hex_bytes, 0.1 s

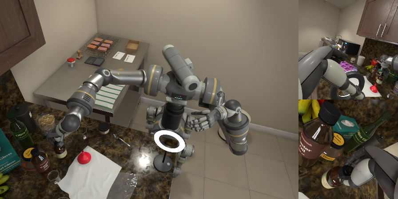R -362 833 532, 0 100 0, -97 0 26, 22, tips 12 21 104, 18 56 105, 3 56 105, -10 50 103, -23 51 92. L 257 632 572, -90 41 15, 29 31 90, 81, tips 13 10 103, 18 -89 104, 3 -89 105, -11 -90 102, -24 -88 86. Camera 969, 7 68 73, 100 -10 0

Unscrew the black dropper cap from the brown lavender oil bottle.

7EB7DF6EF800800800E948008137FA8008008008008008008008008008008008008A27C98DB7F07C0793000800800800800800800800800800800800800800800800
